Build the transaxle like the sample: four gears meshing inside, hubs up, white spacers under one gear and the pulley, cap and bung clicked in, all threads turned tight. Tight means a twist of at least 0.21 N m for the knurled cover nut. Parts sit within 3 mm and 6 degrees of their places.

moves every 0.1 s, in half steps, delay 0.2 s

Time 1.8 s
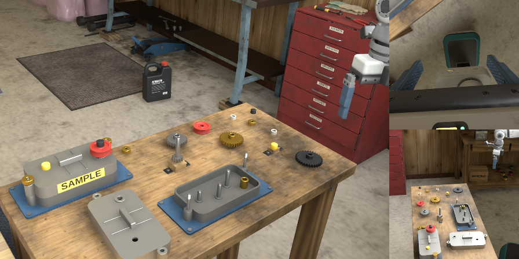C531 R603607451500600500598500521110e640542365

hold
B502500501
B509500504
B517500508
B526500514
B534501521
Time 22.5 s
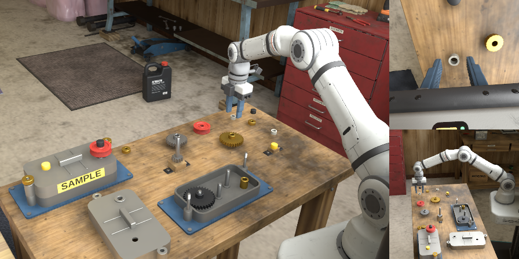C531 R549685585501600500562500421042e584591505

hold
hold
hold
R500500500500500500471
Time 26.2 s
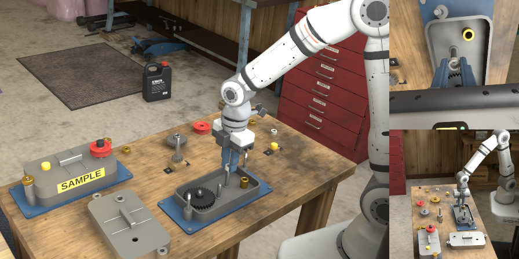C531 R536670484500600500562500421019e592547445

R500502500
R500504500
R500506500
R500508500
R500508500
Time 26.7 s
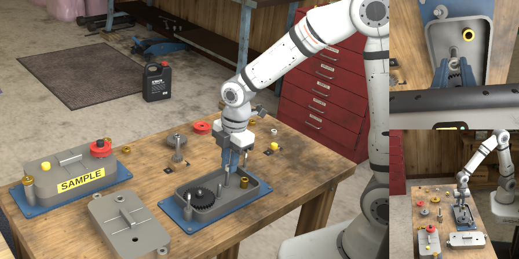C531 R536671484500600500562500421019e592547445

R500506500
R500508500
R500510500
R500510500
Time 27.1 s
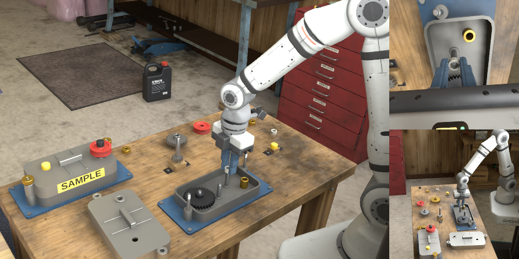C531 R536672484500600500562500421019e591548446

R500510500
R500510500
R500512500
R500512500
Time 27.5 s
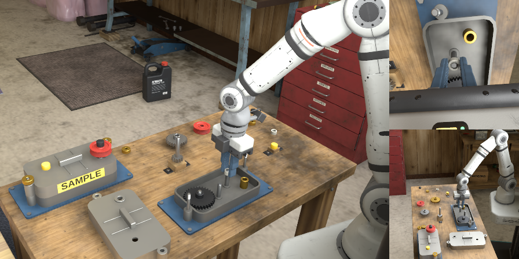C531 R536674484500600500562500421019e590548446

R500510500
R500510500
R500510500
R500510500
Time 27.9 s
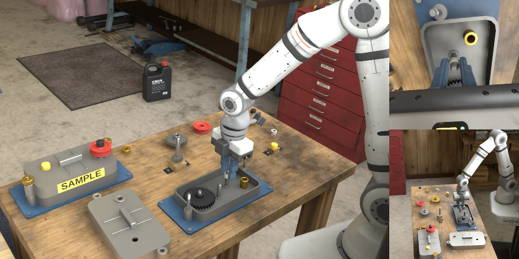C531 R536677484500600500562500421019e588549448

R500510500
R500512500
R500512500
R500512500
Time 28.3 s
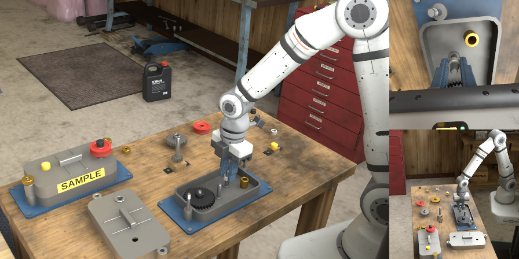C531 R536679484500600500562500421019e587550448

R501510498
R501510498
R500510500
R500512500
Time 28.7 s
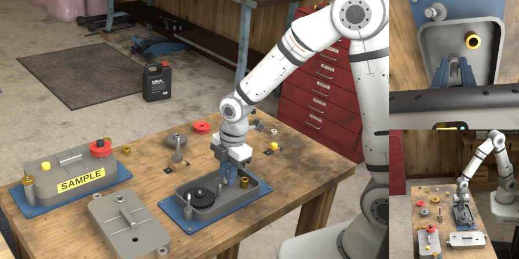C531 R536682484500600500562500421019e585551450

R500512500
R500508500
R500504500
hold
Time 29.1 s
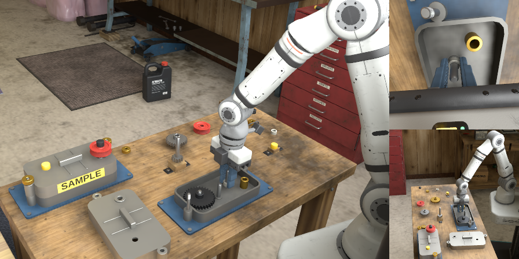C531 R536684484500600500562500421019e584552451

hold
R500500500
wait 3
R500500500500500500525
hold
hold
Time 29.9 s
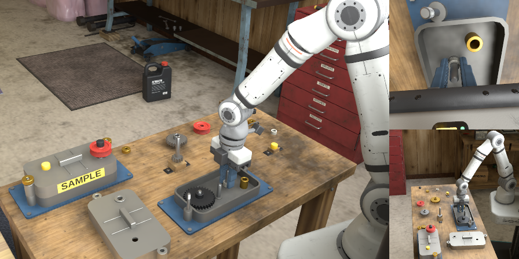C531 R536684484500600500562500421019e584552451

hold
hold
hold
R500494500
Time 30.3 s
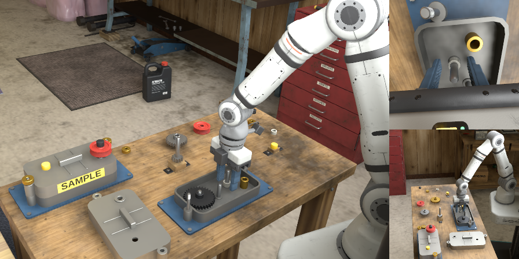C531 R536684484500600500562500421044e584552451

R500480500
R500460500
R502434501
R501416507
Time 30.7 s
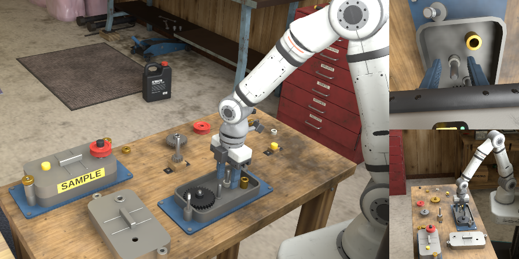C531 R536681484500600500562500421044e585551450

R503408523
R505418545
R509442571
R512470592
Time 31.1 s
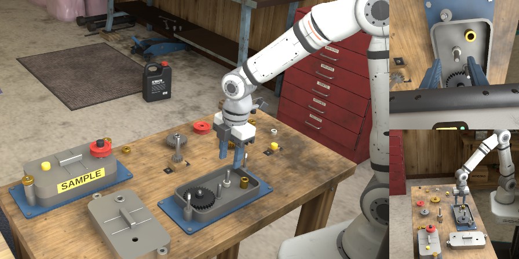C531 R537664487500600501562501421044e594547444

R513496603
R515512606
R515520606
R515522606
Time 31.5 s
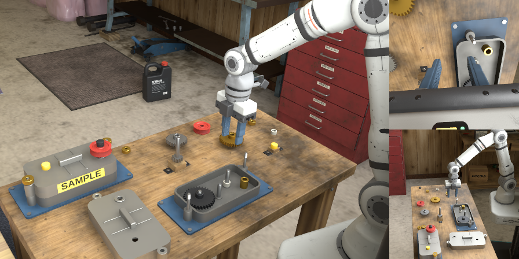C531 R539659506500600500562500421044e595548449

R515524606
R513526603
R512534596
R510540580
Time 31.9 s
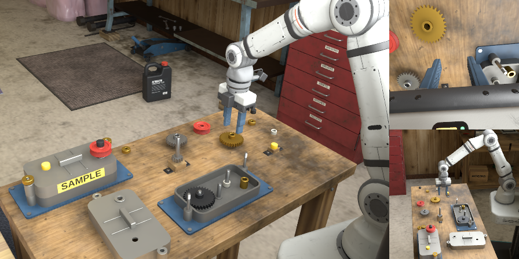C531 R542664528500600500562500421044e590554463

R508544553
R506538528
R502524510
R499512502
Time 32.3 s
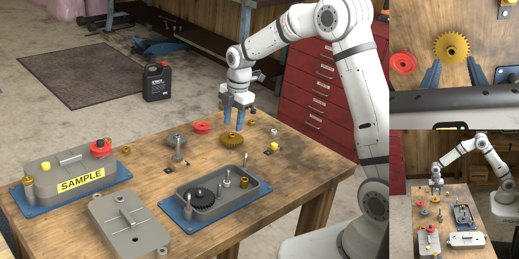C531 R544672542500600500562500421044e586561476

hold
hold
hold
hold
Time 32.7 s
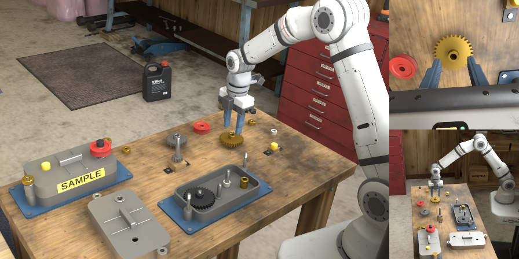C531 R544675543500600500562500421044e586563478

R501512503
R502526505
R503534503
R502530501
R500520500
R500510500
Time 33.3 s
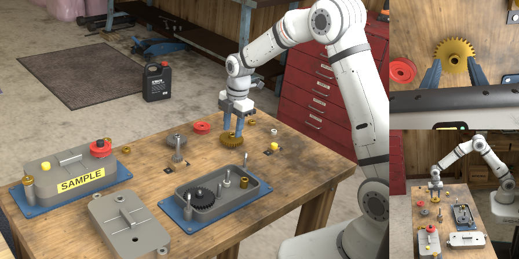C531 R544679544500600500562500421044e585565480

R500504500
hold
hold
hold
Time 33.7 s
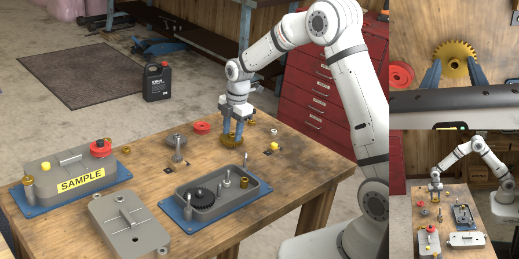C531 R544682544500600500562500421044e584566481

R501500498500500500460
R501500498500500500460
R500498500500500500460
R500498500500500500463
hold
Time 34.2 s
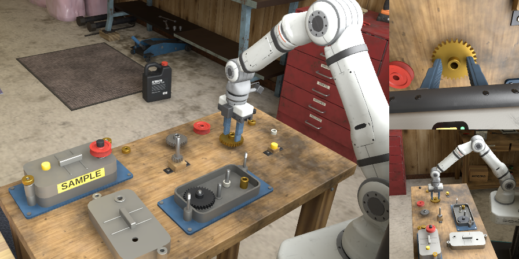C531 R544682544500600500562500421037e584566481

R500500500
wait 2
R500490500
R499472497
R498444488
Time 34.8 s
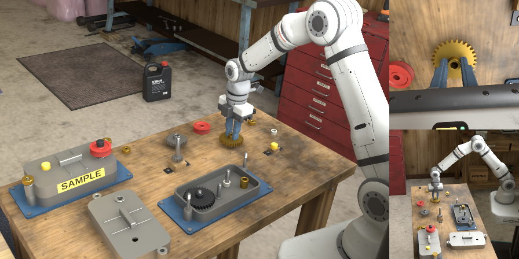C531 R544682544500600500562500421021e584566481

R494420472
R489412448
R484420424
R481436405
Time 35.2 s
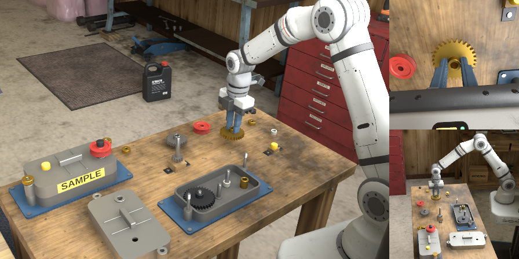C531 R544673541500600500562500421021e586561476

R479452394
R479464389
R478472387
R477480384
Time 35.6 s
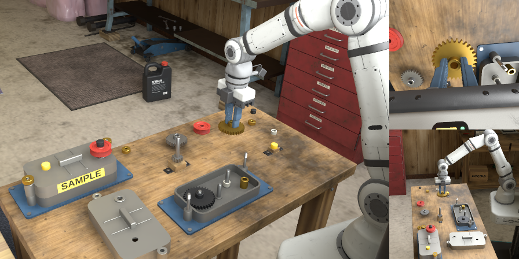C531 R540659523500600501562501421021e591552460

R477486384
R477492384
R477498384
R478510391
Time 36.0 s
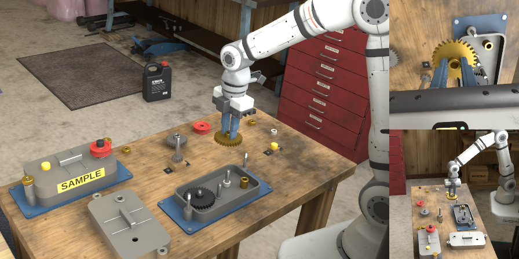C531 R535655500500600501562501421021e595547447

R481528401
R485544427
R491554459
R495548485
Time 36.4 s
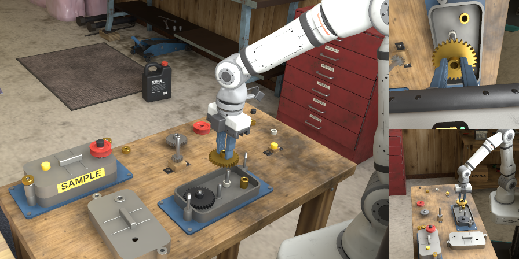C531 R531657477500600501562501421021e598545438

R499530497
R500510500
R501502498
hold
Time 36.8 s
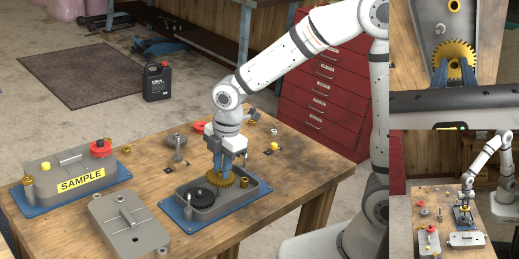C531 R530667472500600500562500421021e593546440

R500498500
hold
R500498500
R500500500
R501502498
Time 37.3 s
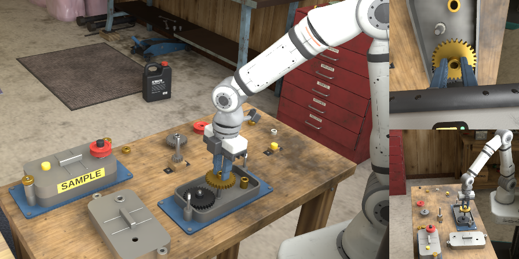C531 R530668472500600500562500421021e592547440

R500504500
R500504500
R500504500
R501504498
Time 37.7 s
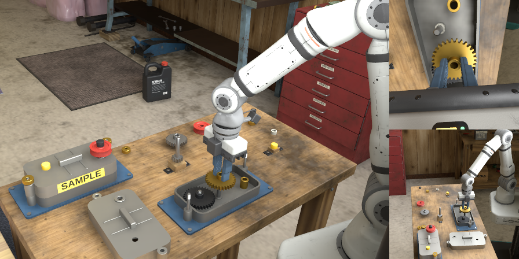C531 R530669472500600500562500421021e592547440

R501506498
R500508500
R500508500
R500506500
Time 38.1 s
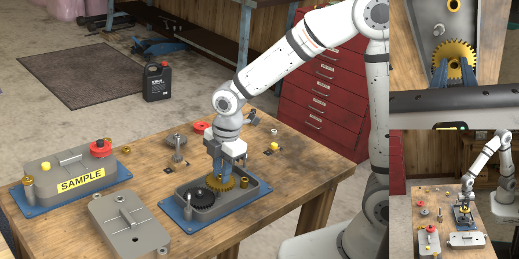C531 R530670472500600500562500421021e591547440

R500506500
R500506500
R500508500
R500506500
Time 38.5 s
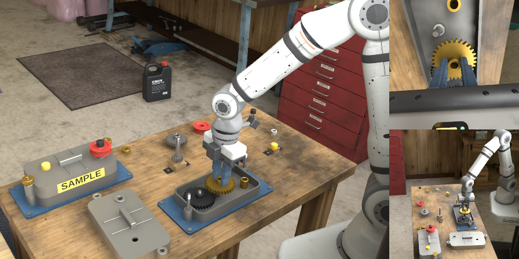C531 R530672472500600500562500421021e589548441

R500506500
R500506500500498500500
R500504500500492500500
R500502500500484500500
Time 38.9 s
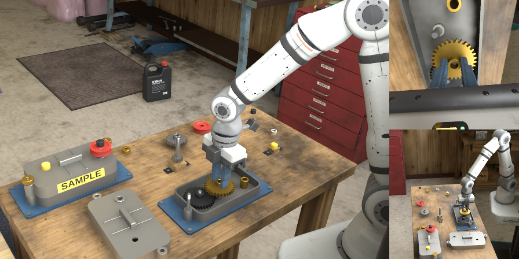C531 R530674472500600500562500421021e588548442

R500502500500474500500
R500502500500468500500
R500500500500466500500
R500498500500466500500
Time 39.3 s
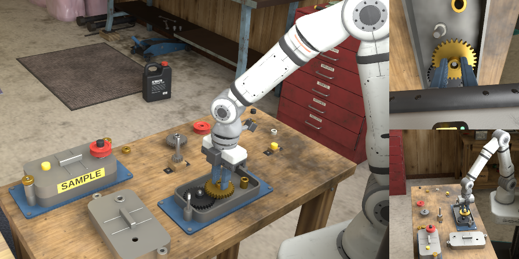C531 R530676472500600500570500428021e587549442

R500498500500466500500
R500500500500468500500
R500500500500474500500
R500502500500484500500
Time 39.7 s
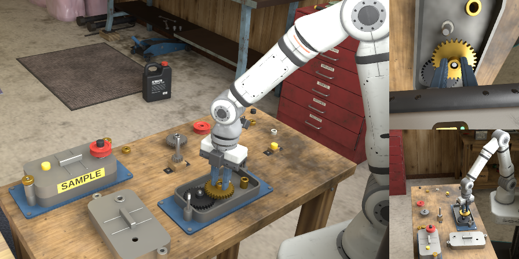C531 R530676472500600500585500448021e587549443

R500504500500492500500
R500506500
R500508500
hold
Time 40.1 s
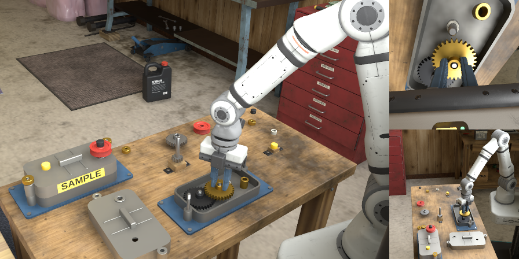C531 R530677472500600500591500459021e586549443

R500502500
hold
hold
R500498500
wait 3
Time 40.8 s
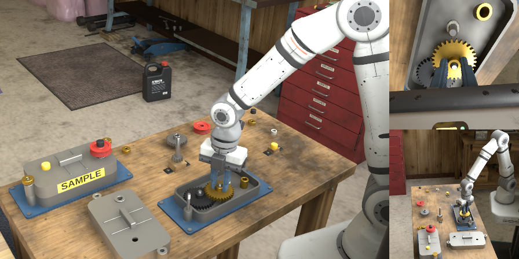C531 R530678472500600500591500460021e585549443

R500500500500500500522
hold
hold
hold
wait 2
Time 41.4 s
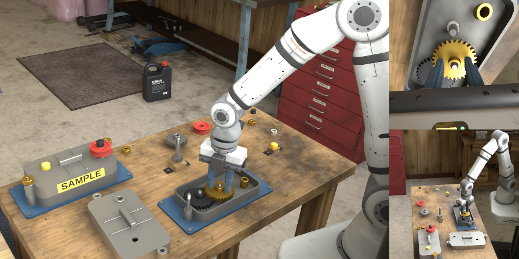C531 R530678472500600500591500460039e585549443

R500494500
R500480500
R498460506500504500500
R492440518500508500500
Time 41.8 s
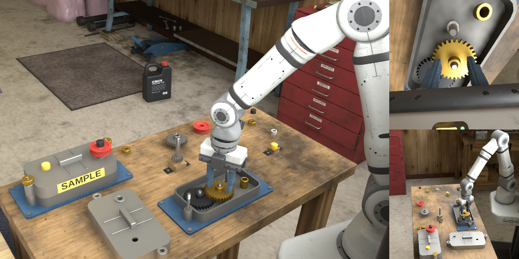C531 R530677472500600500591500460043e585549443

R481436540500514500500
R470448568500516500500
R461468588500518500500
R455488598500518500500
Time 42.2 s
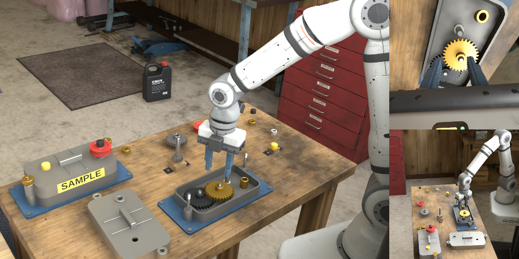C531 R527666478500600500588500453043e590547442

R454500600500520500500
R456506601501520498500
R456506601502518501500
R454506600502518501500
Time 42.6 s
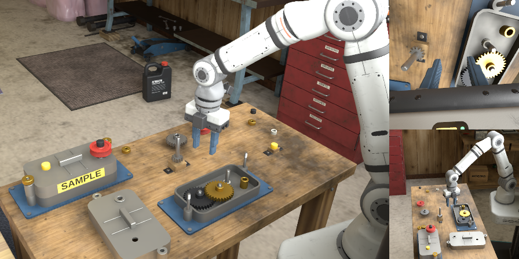C531 R518663497500600500581499442043e583552451

R454508600502518501500
R455510603502520501500
R457514599502518501500
R459520593500518500500
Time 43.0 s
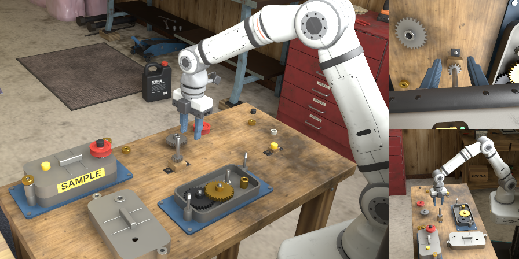C531 R509665518501600500573499432043e573561463

R463530578500516500500
R475538555502512501500
R488536530502508501500
R495524511
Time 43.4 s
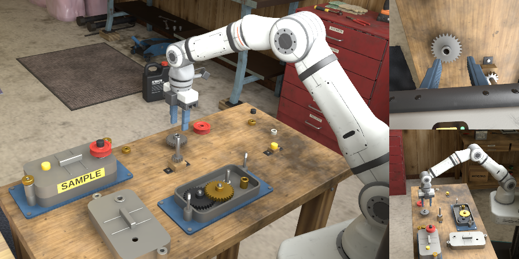C531 R501670536501600500564499423043e565574476

R499512502
R501504498
hold
hold
